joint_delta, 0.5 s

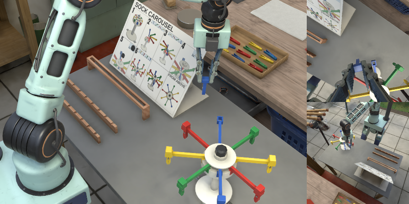R joints -27 32 -40 85 21 71 -68, 559 -8 312, -1 0 -100, 78 -62 -1, 20. Torso joints 394. Base. Camera -121 -688 1152, 41 57 -71, 82 -58 0

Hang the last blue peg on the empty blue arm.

R582535499468521499441480 T499 B500500500
